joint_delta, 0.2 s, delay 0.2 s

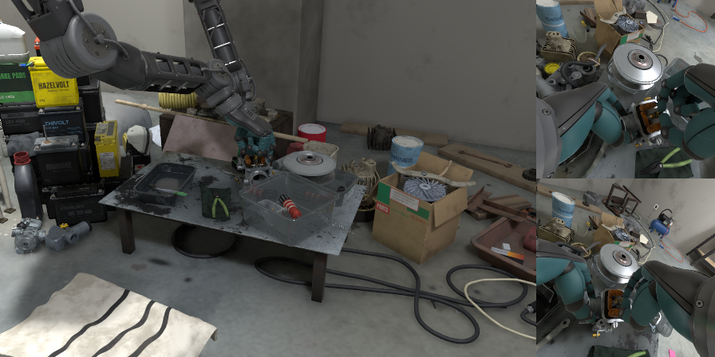R joints 22 1 -61 61 -19 -63 84, 486 17 99, 1 0 -100, 96 -27 1, 0, tips 18 38 106, 21 54 108, 7 44 67, -10 42 59. L joints 57 16 -135 52 50 9 121, 479 69 59, -28 -69 -66, -89 -8 46, 18, tips 14 -24 124, 15 -68 125, 7 -45 63, -10 -43 56. Torso joints 10. Base. Camera 459 -1126 639, 4 89 -46, 100 -4 2

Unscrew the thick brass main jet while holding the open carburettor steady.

R543605419560661692237500t501510495i500488493m500500498r500501498 L499502506504500496495485t502491498i501508498m500500500r500500500 B500500500
